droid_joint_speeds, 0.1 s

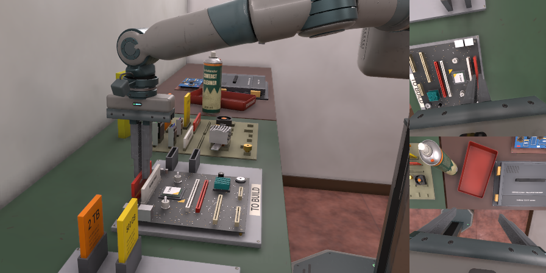R joints 101 59 -84 125 -76 99 -113, 475 -296 271, 0 0 -100, 0 -100 0, 128. L joints 92 68 -109 72 -85 74 -79, 590 644 65, 0 2 -100, 99 14 0, 5. Torso joints 790. Base. Camera 266 1342 411, 25 -91 -33, -96 -27 3

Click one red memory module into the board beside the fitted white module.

[0.00, -0.01, 0.00, -0.02, 0.00, 0.00, 0.00, 0.00, -0.12, -0.03, 0.00, -0.05, 0.01, -0.11, -0.02, 1.00, -0.001, 0.000, 0.000, 0.00]
